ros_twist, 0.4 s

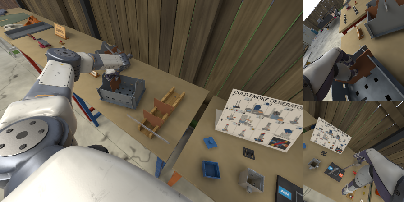R 363 -467 508, 0 0 -100, 100 0 0, 96, tips 15 -12 123, 21 106 124, 4 106 125, -13 107 122, -28 104 102. L 556 640 137, 1 9 -100, 11 -99 -9, 0, tips 15 -39 124, 20 -53 126, 4 -52 125, -13 -49 121, -27 -49 109. Head 33 50. Camera 115 42 717, 54 35 -77, 54 -84 0

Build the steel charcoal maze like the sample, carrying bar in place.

right_twist: {linear: {x: 0.000, y: 0.000, z: 0.000}, angular: {x: 0.00, y: 0.00, z: 0.00}}
right_gripper: {position: 0.096}
right_thumb: {thumb_x: 0.000, thumb_y: 0.000, thumb_z: 0.000}
right_index: {index_x: 0.000, index_y: 0.000, index_z: 0.000}
right_middle: {middle_x: 0.000, middle_y: 0.000, middle_z: 0.000}
right_ring: {ring_x: 0.000, ring_y: 0.000, ring_z: 0.000}
right_little: {little_x: 0.000, little_y: 0.000, little_z: 0.000}
left_twist: {linear: {x: -0.002, y: 0.001, z: -0.021}, angular: {x: 0.00, y: 0.00, z: -0.02}}
left_gripper: {position: 0.000}
left_thumb: {thumb_x: 0.000, thumb_y: 0.000, thumb_z: 0.000}
left_index: {index_x: 0.000, index_y: 0.000, index_z: 0.000}
left_middle: {middle_x: 0.000, middle_y: 0.000, middle_z: 0.000}
left_ring: {ring_x: 0.000, ring_y: 0.000, ring_z: 0.000}
left_little: {little_x: 0.000, little_y: 0.000, little_z: 0.000}
head: {pan: 0.00, tilt: 0.00}
